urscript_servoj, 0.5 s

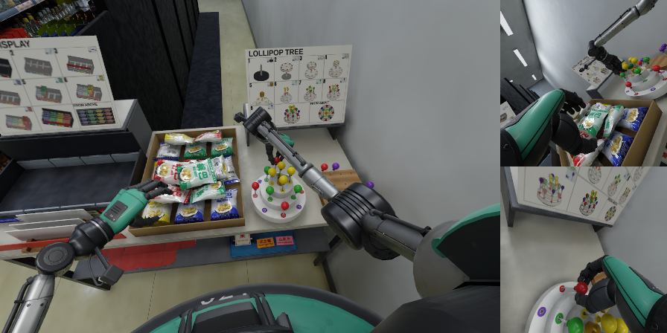R joints 36 7 -29 64 -11 -97 74, 539 -210 117, -21 -1 -98, 52 -85 -10, 19, tips 14 30 124, 23 63 125, 7 65 125, -10 43 56, -22 41 51. L joints -26 23 4 121 75 -39 -58, 388 161 187, 43 -36 -82, -62 54 -57, 64, tips 15 -7 124, 21 -86 125, 4 -86 125, -12 -87 121, -27 -89 109. Torso joints 427. Base. Camera 77 -16 676, 62 -13 -77, -21 -98 0
servoj([0.6315, 0.1206, -0.5007, 1.1182, -0.1911, -1.6891, 1.2866]) # right
rq_move(205) # right
set_thumb([0.014, 0.030, 0.124]) # right
set_index([0.023, 0.063, 0.125]) # right
set_middle([0.007, 0.065, 0.125]) # right
set_ring([-0.010, 0.043, 0.056]) # right
set_little([-0.022, 0.041, 0.051]) # right
servoj([-0.4486, 0.3961, 0.0691, 2.1105, 1.3166, -0.6796, -1.0137]) # left
rq_move(86) # left
set_thumb([0.015, -0.007, 0.124]) # left
set_index([0.021, -0.086, 0.125]) # left
set_middle([0.004, -0.086, 0.125]) # left
set_ring([-0.012, -0.087, 0.121]) # left
set_little([-0.027, -0.089, 0.109]) # left
set_torso([0.427])
set_base([0.000, 0.000, 0.0000])

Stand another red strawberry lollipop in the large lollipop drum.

servoj([0.6302, 0.1142, -0.5026, 1.0879, -0.1944, -1.6624, 1.2964]) # right
rq_move(244) # right
set_thumb([0.016, 0.043, 0.121]) # right
set_index([0.023, 0.057, 0.123]) # right
set_middle([0.006, 0.058, 0.122]) # right
set_ring([-0.010, 0.043, 0.055]) # right
set_little([-0.021, 0.041, 0.052]) # right
rq_move(87) # left
set_thumb([0.016, -0.008, 0.124]) # left
set_index([0.021, -0.087, 0.125]) # left
set_middle([0.003, -0.086, 0.125]) # left
set_base([0.000, 0.000, 0.0001])
